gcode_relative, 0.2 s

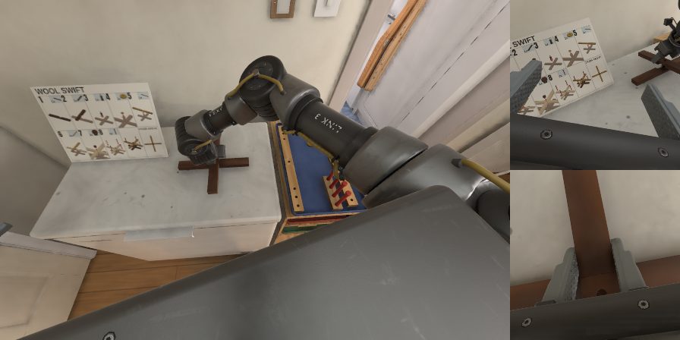R 617 -12 902, 59 -15 -79, -25 -97 0, 36. L 410 480 1144, 77 -63 -8, -61 -68 -41, 110. Base. Head -19 57. Camera 117 -22 1488, 52 -18 -84, -32 -95 0

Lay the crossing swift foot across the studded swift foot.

T1 G91 G1 X6.6 Y4.6 Z-5.4 A0.0 B0.0 C0.0 S0.3
